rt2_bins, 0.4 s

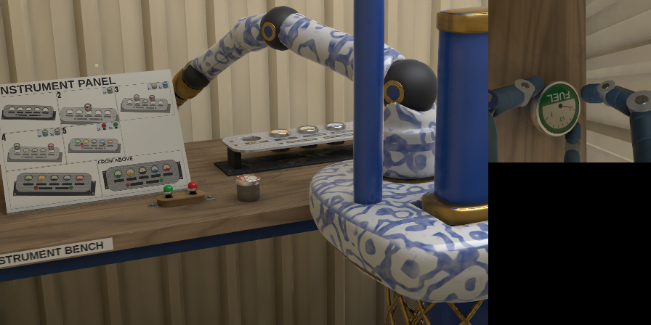R 765 398 83, 57 52 -64, 82 -43 38, 49, tips 0 -38 147, 18 11 142, -31 23 146. Base. Camera -1226 777 554, 91 -31 -28, -33 -94 -4

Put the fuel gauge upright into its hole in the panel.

0 116 82 180 128 127 189 194 128 128 128 128 128 128 128 128 128 128 128 128
